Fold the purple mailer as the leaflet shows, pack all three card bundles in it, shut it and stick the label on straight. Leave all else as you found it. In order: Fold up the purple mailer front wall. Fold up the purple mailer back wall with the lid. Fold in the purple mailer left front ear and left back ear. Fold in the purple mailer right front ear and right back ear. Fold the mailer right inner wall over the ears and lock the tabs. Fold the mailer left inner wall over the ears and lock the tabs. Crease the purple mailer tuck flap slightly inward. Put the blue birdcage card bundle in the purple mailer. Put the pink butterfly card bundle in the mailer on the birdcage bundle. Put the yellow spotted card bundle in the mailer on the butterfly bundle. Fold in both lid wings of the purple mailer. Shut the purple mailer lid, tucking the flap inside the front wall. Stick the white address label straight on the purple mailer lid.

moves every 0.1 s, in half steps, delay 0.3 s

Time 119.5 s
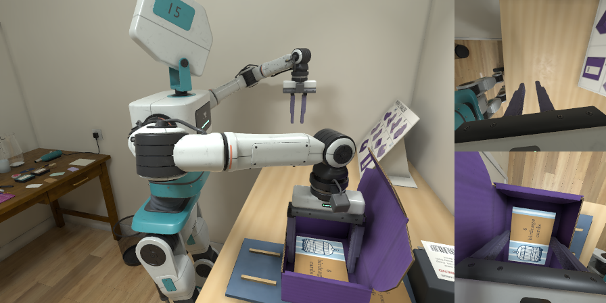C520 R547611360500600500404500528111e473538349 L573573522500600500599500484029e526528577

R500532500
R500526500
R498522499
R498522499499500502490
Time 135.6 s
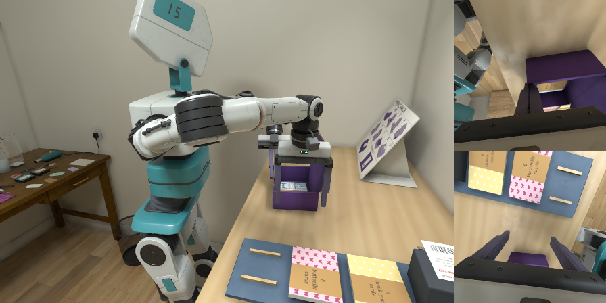C520 R548601405501600501402500522111e487528360 L541615476489575435599500484003e522558590

R497500406498506499500
R498500409
R497510417499504502500
R497522434
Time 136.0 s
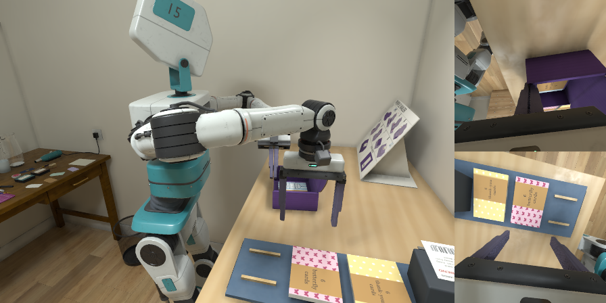C520 R547601384500600501403500526111e478532353 L541615476489575435599500484003e522558590

R498536462498502499500
R501542487
R501528498
hold
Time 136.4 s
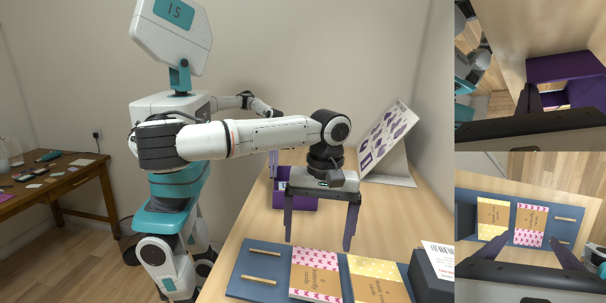C520 R547602367500600501404499528111e473535350 L541615476489575435599500484003e522558590

hold
hold
R501516498
R499534497
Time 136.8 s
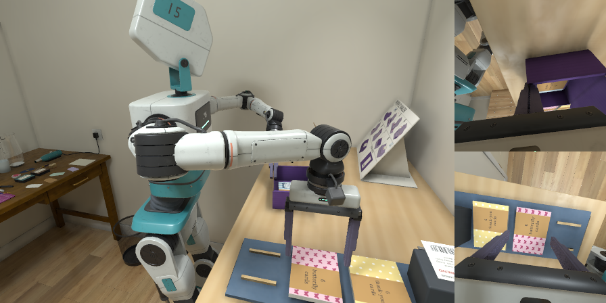C520 R546609364500600500404500529111e473538349 L541615476489575435599500484003e522558590

R499542497
R501538498
R500532500e502502501
R500526500
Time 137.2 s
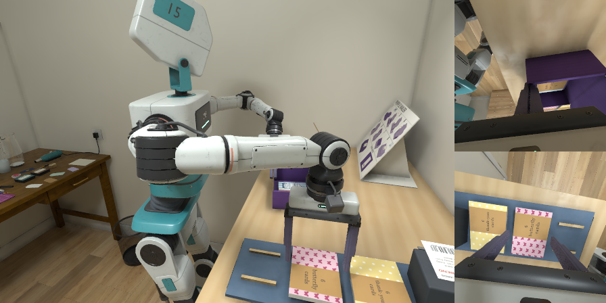C520 R546613364500600500404500529111e473539349 L541615476489575435599500484003e522558590

R500514500
hold
hold
R502500501500500500483
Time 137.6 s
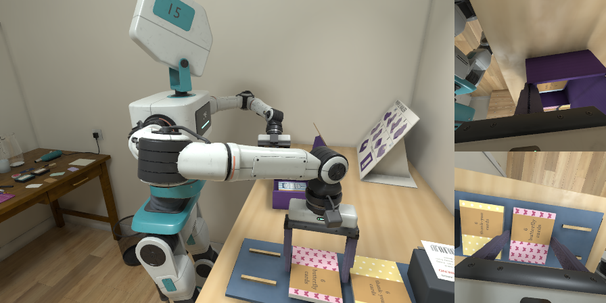C520 R546620363500600500404500529111e474540349 L541615476489575435599500484003e522558590

hold
R500500500
hold
hold
hold
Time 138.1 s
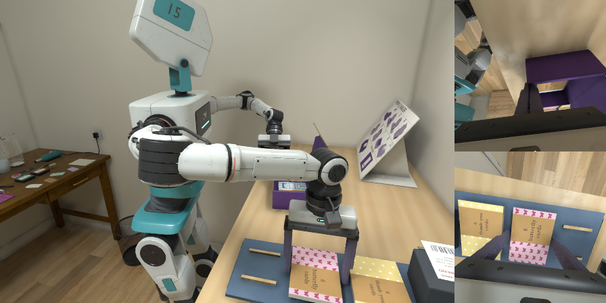C520 R546621363500600500404500529111e474541349 L541615476489575435599500484003e522558590

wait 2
R500484500
R500470504
R501470520
R500474537500498500500
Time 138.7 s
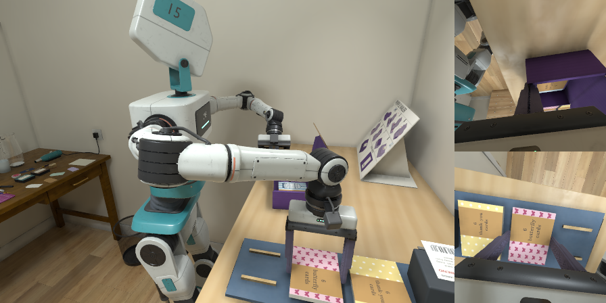C520 R546620363500600500404500529104e474541349 L541615476489575435599500484003e522558590

R499474560500496500500
R497474581500494500500
R498476590500492500500
R499474592502494501500e530474521
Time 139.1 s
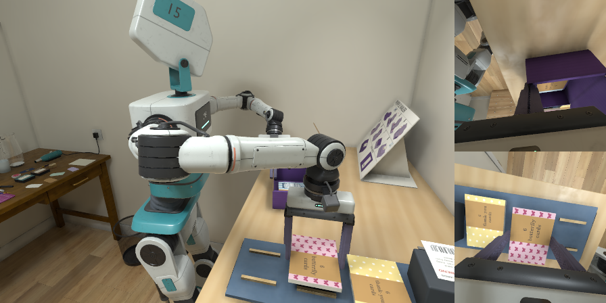C520 R546614369500600500404500528104e474539350 L541615476489575435599500484003e522558590

R499474592502494501500
R499474592502494501500
R499476592502494501500
R503480594500494500500
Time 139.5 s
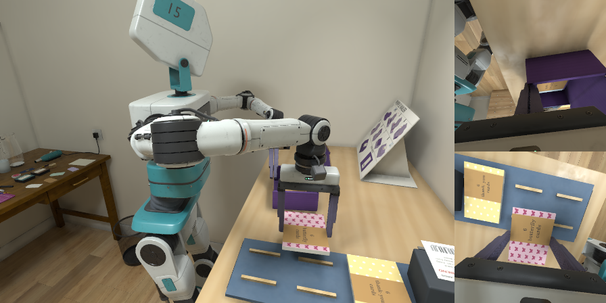C520 R546609386500600500403500524104e479534353 L541615476489575435599500484003e522558590

R507484594500494500500e547476545
R510488593e547476549
R514490592e549482554
R518494594e549486559
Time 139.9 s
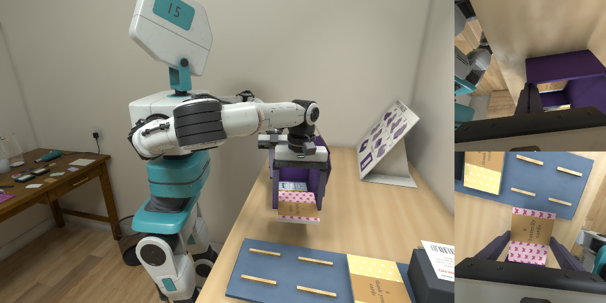C520 R546604407500600500402500519104e488529360 L541615476489575435599500484003e522558590

R520498594e549490565
R522500595e546494566
R523502591501498498500e543498569
R521502586e539500570
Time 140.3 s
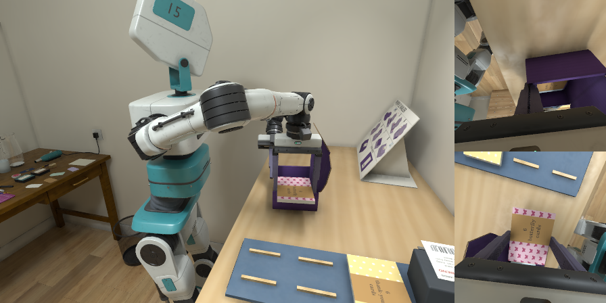C520 R550602430499600500402500518104e499525373 L541615476489575435599500484003e522558590

R518506578e533504563
R516510567e527506556
R515514554
R512514539
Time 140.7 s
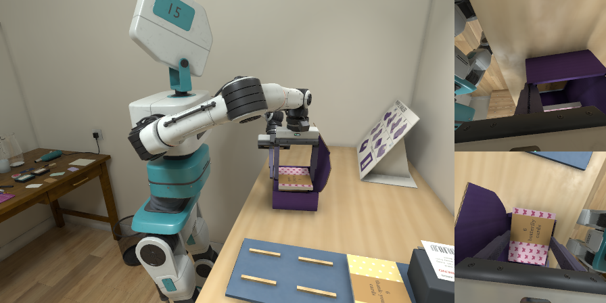C520 R554602450500600500401500517104e509524389 L541615476489575435599500484003e522558590

R506508522
hold
R500500500
hold
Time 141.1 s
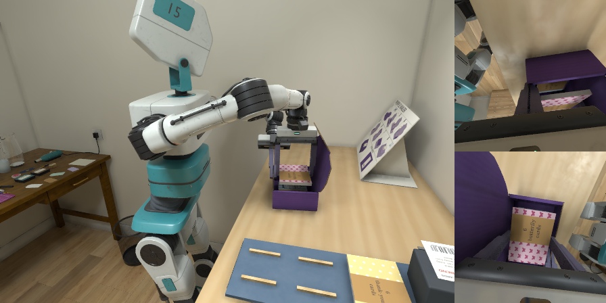C520 R557605461500600500401500517104e514526400 L541615476489575435599500484003e522558590

hold
R501516498
R500532496
R500540496
R501542498
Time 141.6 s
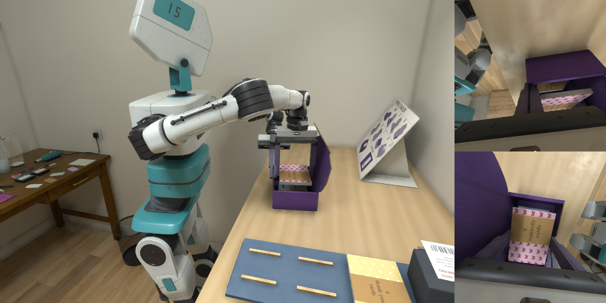C520 R557605461500600500401500517104e515526400 L541615476489575435599500484003e522558590

R500540500
R499536502
R500528500
R500522500500500500510
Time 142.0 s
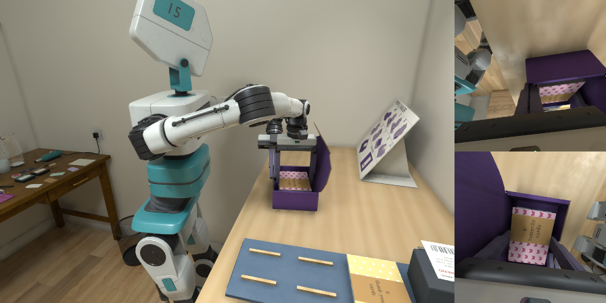C520 R557612461500600500401500517104e516530400 L541615476489575435599500484003e522558590

R500512500500500500504
hold
L498500499497500501500
hold
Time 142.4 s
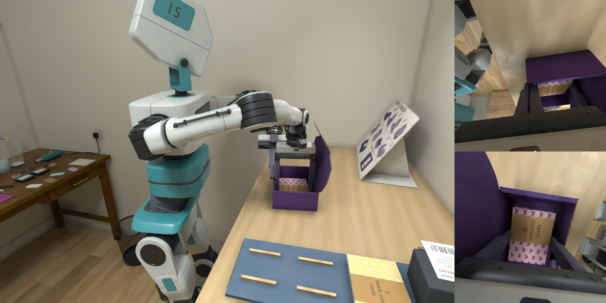C520 R557620461501600500401501517104e517533400 L541615476489575435599500484003e522558590

hold
hold
hold
hold
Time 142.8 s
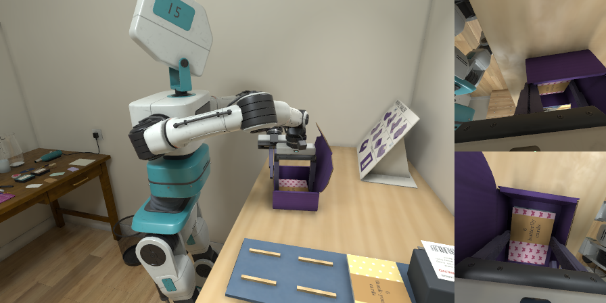C520 R557621461500600500401500517108e517534400 L541615476489575435599500484003e522558590

R500474500
R501450498
R502434496
R496432490 L500500500
R489444468e479466472
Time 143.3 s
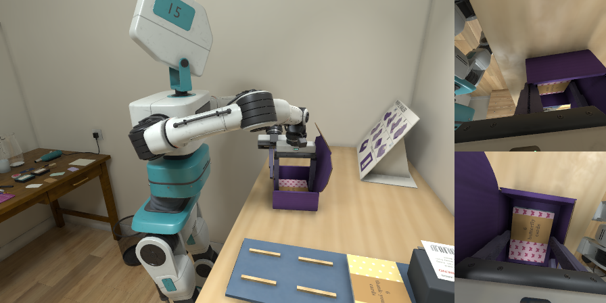C520 R557617461500600500401500517108e517533400 L541615476489575434599500484003e522558590

R482464443499500502503e472474452
R479480424e466486434
R479490414500500500504e461494426 L500500500498500499520
R487494410500502500500e461500430 L501494503
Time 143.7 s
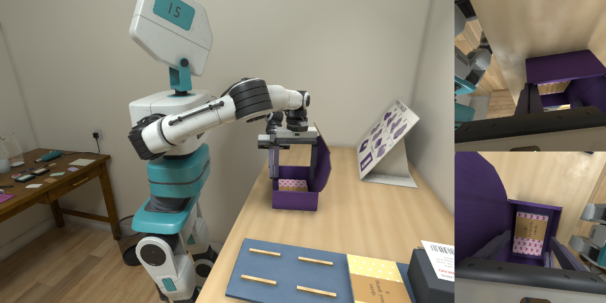C520 R555604456500600500401501517108e513526396 L541615476489575434599500483003e522558590

R498494410e464506440 L501486507
R511496409499502502500e468508450 L505468515
R519498411499504502500 L505452524500500500520
R529498413 L509446532502500501500
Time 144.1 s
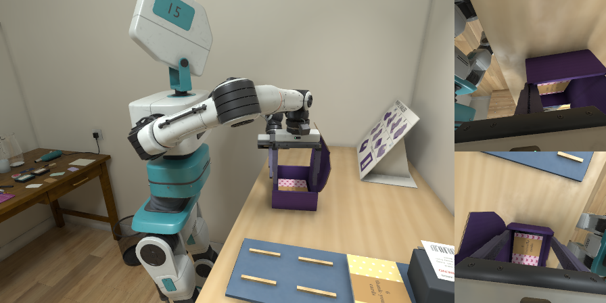C520 R552602437501600500402500518112e505524381 L540615477489575435599500483003e521558591

R535500413498504499500 L515446536507500499500
R538500416498506499500 L527450545516500498500
R538500416498506499500 L536452554525500497503e506456491
R538500416500504500500 L544454557530500495500
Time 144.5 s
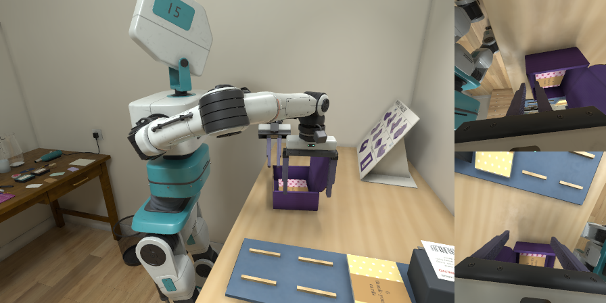C520 R557601417500600501402500520112e499527371 L542604482489575435599500484024e518555594

R536500416500504500500 L548456558533500494500
R536500416498506499500 L549456561535502495500
R538500416 L549456561535502495500
R538500416498504499500 L549456561535500495500
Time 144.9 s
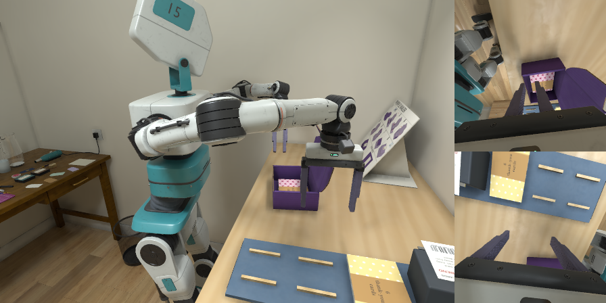C520 R565601398500600501403499523112e497530368 L551593494492587451599500484027e519547593

R538502418498506499500 L551456562535500495503
R536510428 L551454562533500494500
R534522443498502499500 L547454560533500494500e511456463
R527536466 L539462553528500494500e506460468
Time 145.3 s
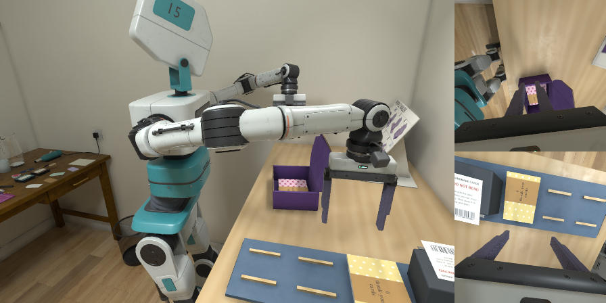C520 R574601380500600501404500527112e499534368 L561583508495597474599500483027e523538586

R520540487 L531470541524500495500
R510526496 L519484523
hold
L500500500
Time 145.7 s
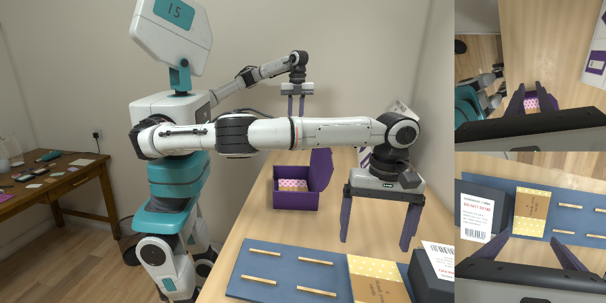C520 R579605369499600501404499529112e505539373 L570575519498600494599500483030e525529579

hold
hold
L500500500
R502504501
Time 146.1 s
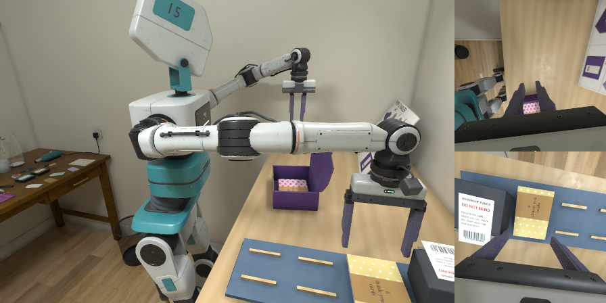C520 R581609369500600500404500529112e506541374 L572573522500600500599500483030e526527577

R503518503
R502534505
R500540504
R501536503
R500532500
